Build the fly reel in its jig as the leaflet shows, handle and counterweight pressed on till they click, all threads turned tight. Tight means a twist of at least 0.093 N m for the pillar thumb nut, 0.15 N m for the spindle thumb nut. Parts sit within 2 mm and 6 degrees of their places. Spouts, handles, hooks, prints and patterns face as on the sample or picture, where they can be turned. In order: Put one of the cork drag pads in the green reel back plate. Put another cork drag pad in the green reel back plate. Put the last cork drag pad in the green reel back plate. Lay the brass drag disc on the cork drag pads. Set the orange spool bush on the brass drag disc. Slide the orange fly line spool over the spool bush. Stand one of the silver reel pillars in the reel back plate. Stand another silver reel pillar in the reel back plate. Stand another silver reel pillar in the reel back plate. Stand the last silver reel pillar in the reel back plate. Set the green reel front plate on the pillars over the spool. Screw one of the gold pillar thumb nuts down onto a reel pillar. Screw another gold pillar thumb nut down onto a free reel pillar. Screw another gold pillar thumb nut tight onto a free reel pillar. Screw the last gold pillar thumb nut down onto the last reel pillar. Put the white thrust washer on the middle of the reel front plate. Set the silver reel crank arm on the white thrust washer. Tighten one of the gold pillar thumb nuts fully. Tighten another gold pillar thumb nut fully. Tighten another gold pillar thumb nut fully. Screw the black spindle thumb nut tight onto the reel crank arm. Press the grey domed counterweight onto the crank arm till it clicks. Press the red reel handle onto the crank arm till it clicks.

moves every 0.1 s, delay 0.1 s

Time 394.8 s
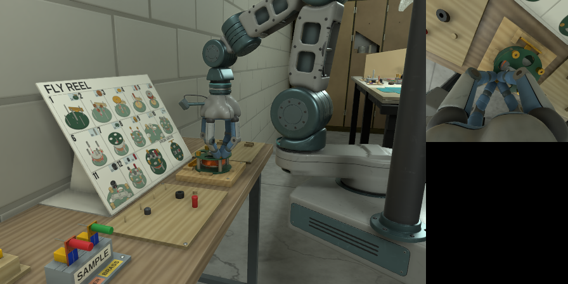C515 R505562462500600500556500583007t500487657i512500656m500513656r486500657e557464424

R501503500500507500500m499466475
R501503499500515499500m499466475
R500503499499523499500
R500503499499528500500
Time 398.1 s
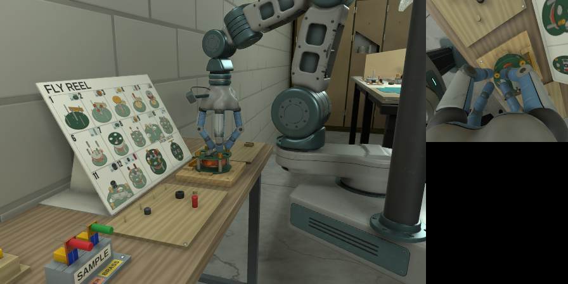C515 R505556461500600500487500599024t500478658i521500657m500522657r479500657e563465427

R500500501500446500500
R500500501500446500500
R500500500500447500500
R500500500500453500500
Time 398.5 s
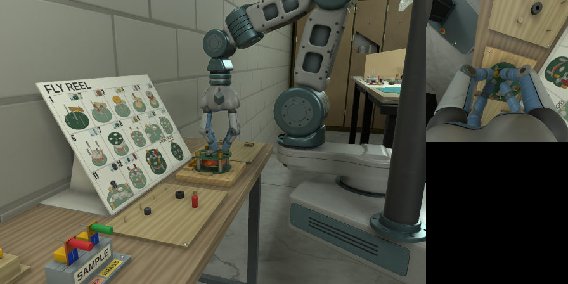C515 R505556462500600500420500560024t500478658i521500657m500522657r479500657e566465433

R499499500500462500500
R497496501500475500500
R494493502500485500500
R490493504500488500500
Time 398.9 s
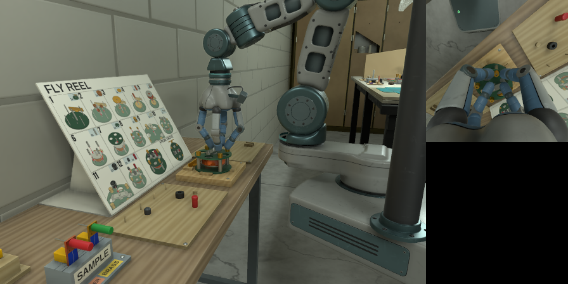C515 R504555462500600500401500515024t500478658i521500657m500522657r479500657e567465437

R487495505500486500500
R486497506500484499500
R486499506500483500500
R486500506500483500500
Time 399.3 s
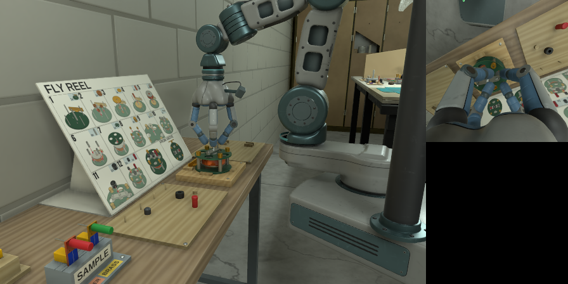C515 R499553464501600500400501493024t500478658i521500657m500522657r479500657e561464441

R485500505500484500500
R485501505500484500500
R486503505500484501500
R489505504500487501500
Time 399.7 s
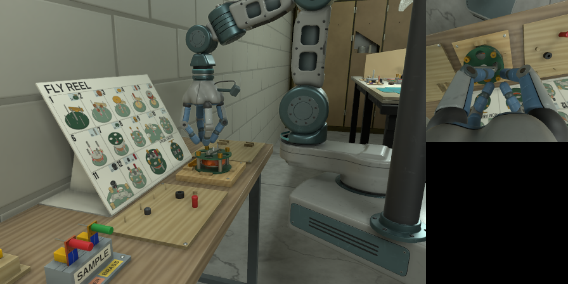C515 R492554466501600500405501469024t500478658i521500657m500522657r479500657e555463444

R493506503500491500500
R496504502
hold
R500500500500500501500
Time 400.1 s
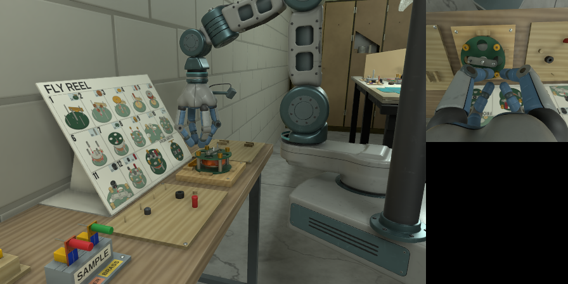C515 R490556467501600500409500459024t500478658i521500657m500522657r479500657e553463446

hold
hold
R500504500t500501500i499500500m500499500r501500500
R500509500t500504499i494500498m500494498r506500498
